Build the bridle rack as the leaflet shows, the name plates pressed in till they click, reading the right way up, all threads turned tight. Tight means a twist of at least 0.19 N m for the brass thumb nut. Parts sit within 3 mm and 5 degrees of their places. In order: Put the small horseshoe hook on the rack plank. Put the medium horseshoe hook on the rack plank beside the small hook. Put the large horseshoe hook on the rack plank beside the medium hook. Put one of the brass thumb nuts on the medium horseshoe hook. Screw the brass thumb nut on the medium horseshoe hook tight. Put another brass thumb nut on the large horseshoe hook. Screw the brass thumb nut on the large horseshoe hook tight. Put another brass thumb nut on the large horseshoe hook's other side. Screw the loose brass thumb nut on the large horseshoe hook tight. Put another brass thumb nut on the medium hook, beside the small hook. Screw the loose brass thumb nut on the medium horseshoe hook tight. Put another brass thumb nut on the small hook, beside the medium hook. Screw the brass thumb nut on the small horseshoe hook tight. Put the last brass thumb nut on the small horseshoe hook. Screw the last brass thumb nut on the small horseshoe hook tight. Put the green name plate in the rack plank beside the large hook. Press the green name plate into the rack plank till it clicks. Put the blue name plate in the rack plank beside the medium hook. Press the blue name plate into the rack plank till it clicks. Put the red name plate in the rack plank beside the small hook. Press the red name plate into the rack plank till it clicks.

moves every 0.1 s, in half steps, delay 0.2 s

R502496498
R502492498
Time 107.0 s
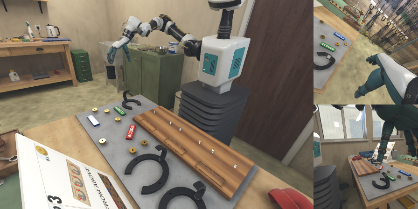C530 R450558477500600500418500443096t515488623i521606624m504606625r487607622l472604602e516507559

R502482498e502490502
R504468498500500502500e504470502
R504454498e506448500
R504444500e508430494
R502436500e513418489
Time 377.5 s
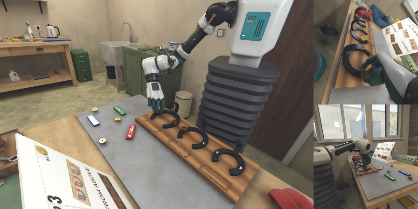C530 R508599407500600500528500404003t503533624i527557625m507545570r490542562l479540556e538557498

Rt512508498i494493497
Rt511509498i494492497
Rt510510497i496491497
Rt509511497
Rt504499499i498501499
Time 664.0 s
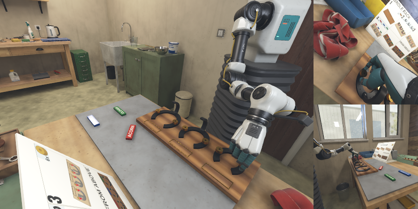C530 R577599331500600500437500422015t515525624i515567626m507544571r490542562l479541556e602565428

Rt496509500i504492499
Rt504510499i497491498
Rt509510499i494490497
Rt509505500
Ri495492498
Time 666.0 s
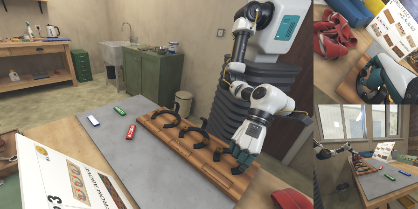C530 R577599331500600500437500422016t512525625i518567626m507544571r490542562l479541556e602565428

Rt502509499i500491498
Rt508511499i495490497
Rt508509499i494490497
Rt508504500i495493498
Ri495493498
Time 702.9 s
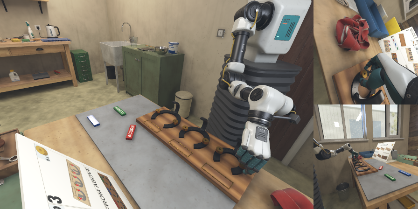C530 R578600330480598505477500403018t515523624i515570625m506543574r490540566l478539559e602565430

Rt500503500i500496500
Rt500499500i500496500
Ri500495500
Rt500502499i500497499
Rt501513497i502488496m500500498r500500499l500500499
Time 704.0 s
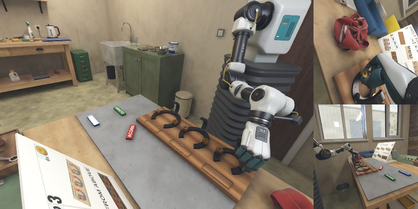C530 R578600330481598506471500404008t514529624i516562625m506544570r491540562l479539556e602565429

R502496498500542500500t506525491i494478490m500500497l500500498
R504494498500542500500t508526491i491479490m500500497r499501497l500501498
R500494500502542502500t512526491m500500497l500501498
R494494504502540502500t510524491i502479490m500500497
R496494504500530502500i499479490m500501498r500501498l500501499
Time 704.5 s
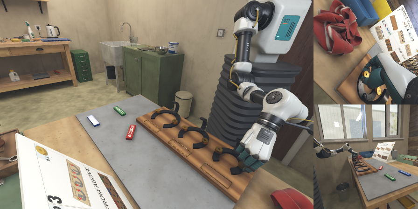C530 R578600329484598512440500420004t514532623i519559625m506544566r490541558l479540553e609563423

R498494502500522502500
R496494504500516502500
R496494506500514500500t502518493r500502499l500501499
R500496506500514500500t496510497i503487495
R502496506502516500500t492487506i498511504m500500502r500500502l500499502
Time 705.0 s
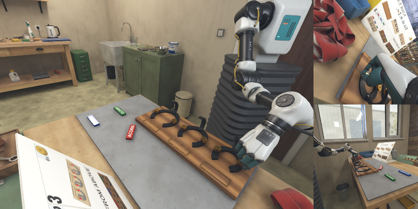C530 R577600329486598515425499434000t522545619i517551622m506545563r490542556l478541551e611560419

R502496506502526500500t492492505m500499511r500497510l501497509
R500498504500536500500t492494504r500497510
R498500504500540500500t493498502
R498500506502542500500t494500502
R498498506502532500500t495501501
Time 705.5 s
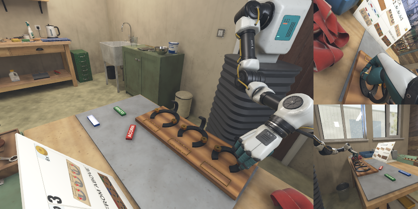C530 R577599329490598517413500451000t521542623i516561626m506543573r490540565l479539559e613557415

Rt495505498i501491498l500500499
R500500506t497515493i503480493m500500497r500500497l500500497
Rt498524488i505473488l501500497
R502496504500500500500m500500497r500500497
R502494504i504479490m500500497r500500497l501501498
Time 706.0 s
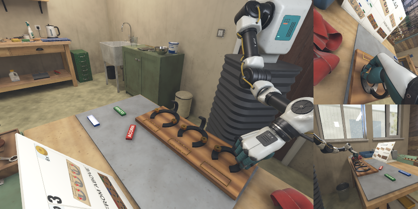C530 R577599329493598519406500467000t520545623i516555624m506544572r490540564l479539558e614553409

Rt497519490m500500497l501500498
Rm500500497r500500497l500500498
R502496504m500500497r500500497l500500498
R502496502m500500497l500500498
Rm500500497r500501497l500501498
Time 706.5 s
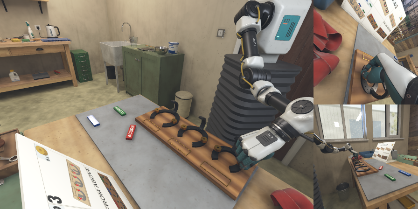C530 R577599329493598518406500467000t522548622i517555624m506544568r490540561l479539555e614553409

Rm500500497l500501498
hold
R502496502m500501498r499501499l500501499
hold
Rr500501499l500501499
Rt498517491i504480490r500502499
hold
Rt497512492i503484492m500500501r500501500l500500501
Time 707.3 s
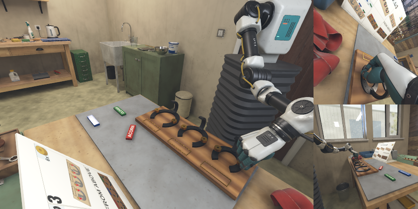C530 R577599329493598519406500467000t521547622i516555624m506545563r490542556l478542551e614553409

Rt496497498i501498498m500501503r500499504l500500503
Rt495479501i499514502m500497507r500497509l501498506
Rt495473502i498520503m500497508r500499506l501498507
Rm500499507r500499503
Rt498489501m500501504r500500502l500499503
Rt499498501m500500502
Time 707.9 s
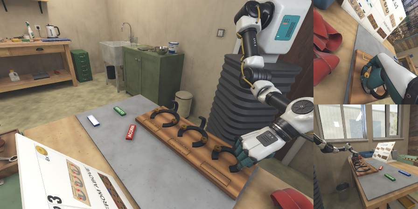C530 R577599329493598519406500467015t517526623i515569626m507542571r490541563l479540557e614553409

Rm500500502r500500502
R500496506500498500500t500502500r500500502
R499496514500496500500
R497498520502492502500t500501500
R497498520502492502500
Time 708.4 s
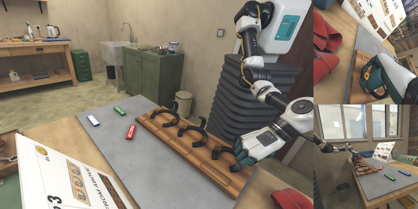C530 R577599329493598519406500466023t515521624i515574627m507543574r490540566l478539559e614553409

R499498516502486502500
R502496508500478500500
R504498504500460500500
R504496502500440500500t500501500
R504498504500424500500
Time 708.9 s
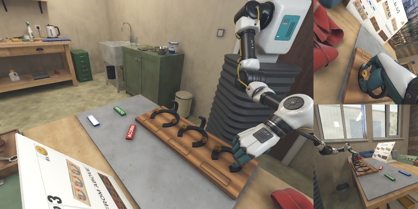C530 R576599332490598519411500455022t516522624i515575627m507543575r490540566l478539559e613557414

R504496504500416500500
R504496506500418500500
R504496504500426500500
R502496504498440500500
R502496502498458498500
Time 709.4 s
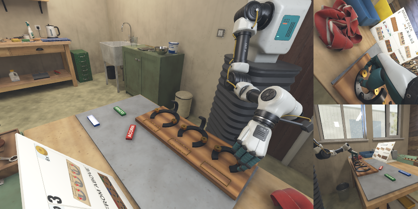C530 R577599332482598511448500415021t516522624i515575627m507543575r490540566l478539559e607565427

R504496502500476498500
R502496502500490500500
hold
R502498502
hold
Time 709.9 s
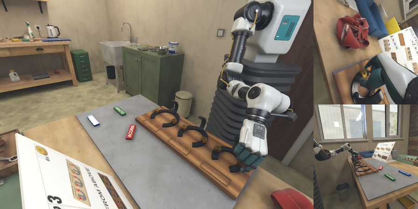C530 R577599332479598505478500403021t516522624i515575627m507543575r490540566l478539559e601566432

hold
hold
R502498500
hold
hold
Rt499500500
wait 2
Rt500504500i500493500
hold
Ri500492500
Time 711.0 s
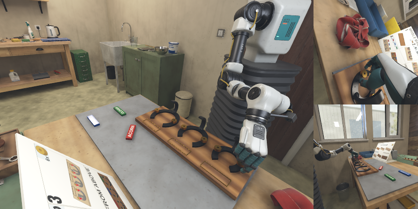C530 R577599332479598504477500403021t515522624i515575627m507543575r490540566l478539559e601566432

Rt500503500i500492500
Ri500493500
Rt500503500i501493500
Rt500503500i500497499
Rt500504499i501491497m500500499
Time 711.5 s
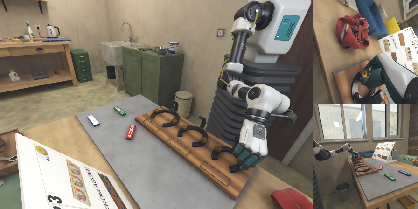C530 R577599332479598504477500403011t515527624i515564627m507543575r490540566l478539559e601566432

Rt501513496i503481493m500500497r500500497l500500498
Rt502523492i505472488l501500497
R502496502500508500500t503525491i506470487m500500497r500500497
R502494502500522500500m500500497r500500497l501501497
R504494502500536500500m500500497r500500497
R502494502500542500500m500500497r500500497l500501498
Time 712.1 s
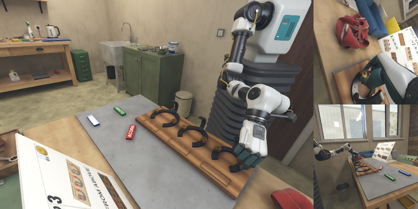C530 R577600332479598505476500403008t515529624i516561626m507543572r490540563l479539557e601566432

R502494502500544500500m500500497r500500497l500500498
R500494504500542500500
R500494504502538502500t509525491m500500497r500501497l500501498
R500496506502528502500
R500494506502522502500t512525491m500500497l500501498
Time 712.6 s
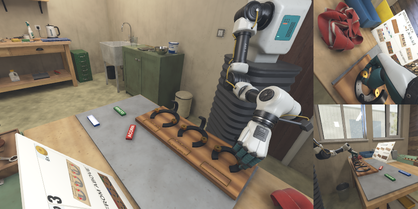C530 R577600332483598510448500414009t509528624i515560626m507544567r490540559l479540553e607565427

R504494504500518500500t512526491i505472488r499501499l500501499
R506494500500516500500
R508496498500514500500m500501499r499501499
R508496498500520498500
R508496498500530498500
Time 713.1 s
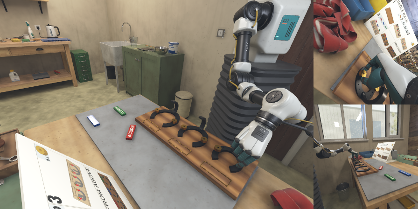C530 R576599333484598514434499425007t513529624i516560626m507544564r490542557l478542551e609563424

R506496498500532498500
R508496498500528500500
R508496500500520500500t513525491r500501499
R508496500500516498500
R508496500500514498500t515525491i503474489
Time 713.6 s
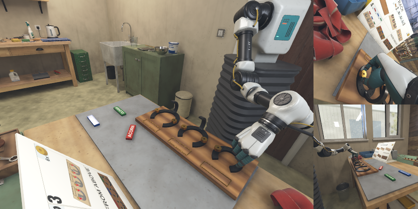C530 R576599332487598516420499439008t510529623i517559626m507545563r490542556l478542551e611561419

R502496502500498500500
Rt516526491
hold
Rt516526490i503475489
hold
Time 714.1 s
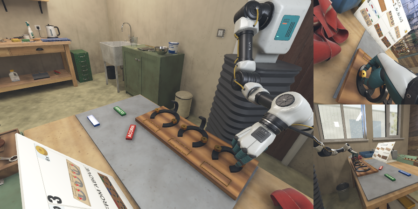C530 R575599333487598517418498443007t510529624i517558626m507545563r490543556l478542551e611561419

R502496500500500500500
hold
Rt510526490i504478491
Rt497517494i504483491
Ri503485493
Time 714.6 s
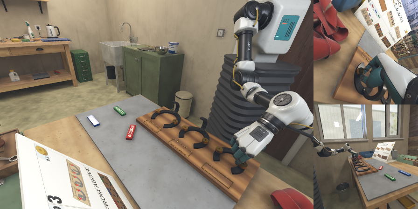C530 R575600334486598517418499442000t519535622i517552624m507545563r490543556l478542551e611561419

Rt495516494i503484492
R504494494t496512495i502490495m500500501r500500501
R506494494t495497499i499508501m499499505r500499502l500499501
R506494494498502500500t495482502i497526504m499499509r500498506l500499505
R506494494t497477502i497531503m499501507r500498509l501498507
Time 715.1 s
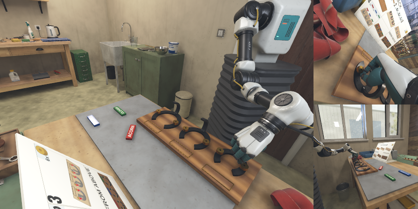C530 R575600334486598517418499442000t520540622i518544622m507545563r490543556l478542551e611561419

Rt498483502i497531503m500500506l501498507
Ri499515500
Ri500503500
Rt500500501i500498500
Rt500501500i500497500
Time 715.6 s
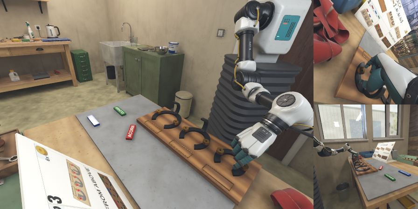C530 R576600332487598516418498443028t515518624i515579626m506544573r490540565l479539559e612560419

R502496502i500497500
R502486502t500501500
R502470500
R502440502
R500408502
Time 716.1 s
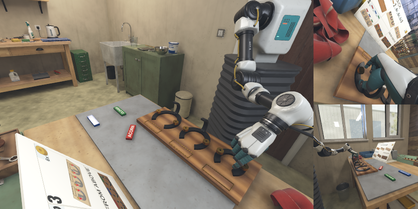C530 R576599333487598516418498443026t515519624i515576626m506544574r490540566l479539560e611560419

R485396513498492498500
R460402532494482494500
R438436549492474492500
R431466555491470490500
R444492545492474492500t500501500
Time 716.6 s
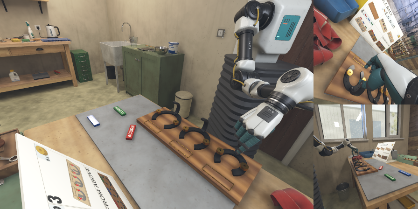C530 R573581334487598514421499439026t515519624i515575626m506544574r490540566l479539560e607560418

R464502530494482494500
R485504515
hold
hold
R502496500500500500500
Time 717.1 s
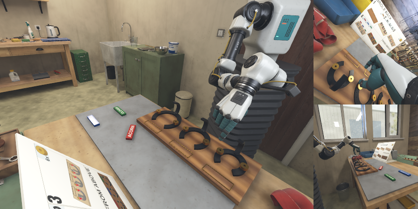C530 R561578343491599507433499426025t515519624i515575626m506544574r490540566l479539560e588562431

hold
hold
hold
Rt500496501i501505501m500500506
Rt500486502i501516501m499503523
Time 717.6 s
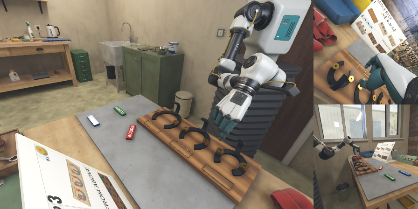C530 R561578343492599507433499426025t515520624i515575626m506544574r490540566l479539560e587562432

Rt500476500i504522500m498526543
Rt500474498i508523498m500557544
Rt500481497i507515497m501552526
Rm502539507
hold
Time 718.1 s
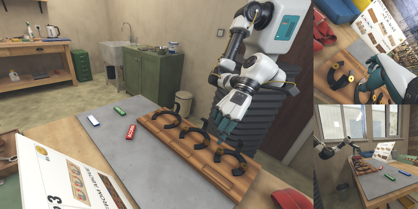C530 R561578343492599507433499426070t515497625i519598626m504567618r490540566l479539560e587562432

hold
hold
B499496497
B498489491
B496482484
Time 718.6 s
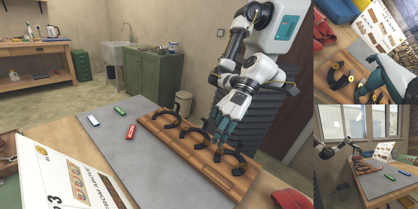C530 R561578343492599507433499426096t515488623i523605624m506606625r490540566l479539560e587562432

B494475478
B492469472
B490463468
B489459464
B489457462
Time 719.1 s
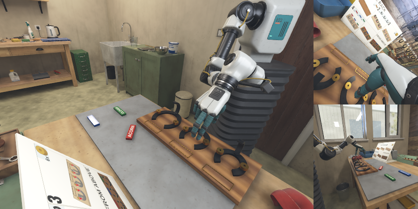C530 R547578349492599507429499429096t515488623i523605624m506606625r490540566l479539560e575562438

B488455460
B488455460
B488455460
B489458462
B490461465
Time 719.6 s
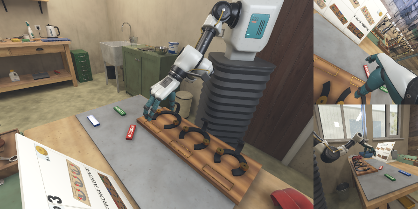C530 R506578372493599508420499441096t515488623i523605624m506606625r490540566l479539560e548562454

B491465469
B492470473
B494476479
B496483485
B498490492
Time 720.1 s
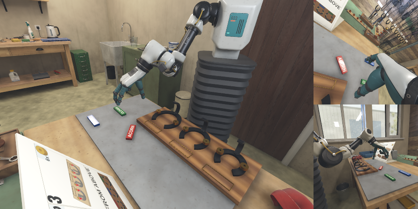C530 R475578396494599509413499451096t515488623i523605624m506606625r490540566l479539560e528562471

hold
hold
hold
hold
hold
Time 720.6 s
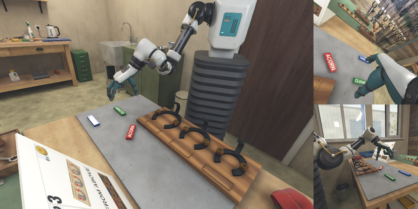C530 R469578402494599509412499453096t515488623i523605624m506606625r490540566l479539560e523562476

hold
hold
hold
hold
R493506516498494498500t500504501i500494501m500495500
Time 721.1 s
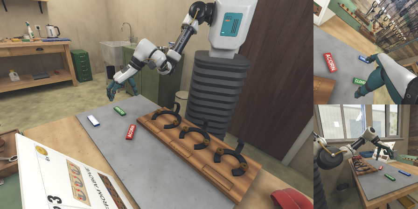C530 R468578402495599509412499453096t515488623i523605624m506606625r490540566l479539560e523562476

R480518533494486498500t500512501i500485501m500488500
R461538558490476494500t500516501i500485501m500488500
R453550570488470491500t500513500i501488500m500488500
R459554566490472492500t500512500i501489500m500488500
R472550549490478494500t500513500i500489500m500488500
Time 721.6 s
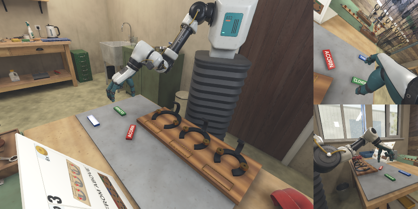C530 R465582406495600506416499446080t515499624i523592625m506596625r490540566l479539560e516561488

R487542525494488496500t500514500i500488500m500488500
R496532510i500495500m500489500
R502520500t500503500i500495500m500495500
R502510500t500502500i500498500m500496500
Rt500504499i500495499m500498499l500500499
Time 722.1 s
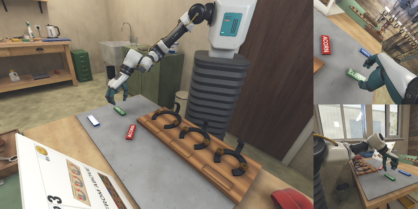C530 R458593416500600500425500434047t515516624i524577626m506580625r490540566l479539560e505552509

Rt500501500i500499500m500499500l501500500
Rl501500500
Ri500502500
Ri500501500
hold
